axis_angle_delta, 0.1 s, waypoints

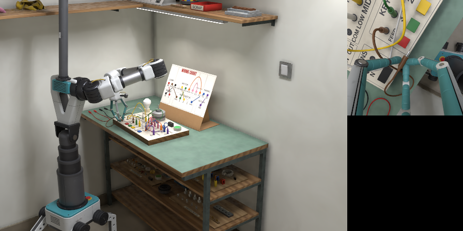R 353 -123 882, 12 -8 -99, -93 34 -14, 7, tips 0 -15 199, 6 5 198, -4 5 199. Base. Camera -1764 -2045 1935, 77 54 -34, 58 -82 0

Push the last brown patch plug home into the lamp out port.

position: 0.0 0.2 -1.1; rotation: -0.91 0.31 -0.28 4.2; gripper: 0.0; thumb: 0.0 0.6 -0.2; index: -0.5 -0.5 -0.3; middle: 0.4 -0.5 -0.2
base: 0.0 0.0 0.0
